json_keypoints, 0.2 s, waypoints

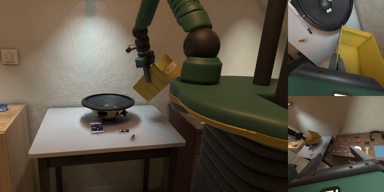R 348 -394 453, 66 53 -53, 53 -83 -16, 110. L 538 280 265, 27 -25 -93, 73 -57 37, 3. Base. Camera -613 453 513, 95 -12 -28, -11 -99 5
{"right": {"points": [268.4, -457.4, 516.7, 313.0, -340.2, 462.9, 382.4, -448.1, 442.2]}, "left": {"points": [505.6, 309.8, 376.2, 546.6, 273.0, 268.9, 529.9, 286.1, 260.5]}, "base": [0.0, 0.0, 0.000]}

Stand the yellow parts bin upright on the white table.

{"right": {"points": [267.7, -457.6, 516.7, 312.3, -340.4, 463.0, 381.7, -448.4, 442.3]}, "left": {"points": [498.4, 306.6, 360.9, 550.4, 280.8, 255.4, 539.4, 295.9, 248.2]}, "base": [0.0, 0.5, 0.000]}
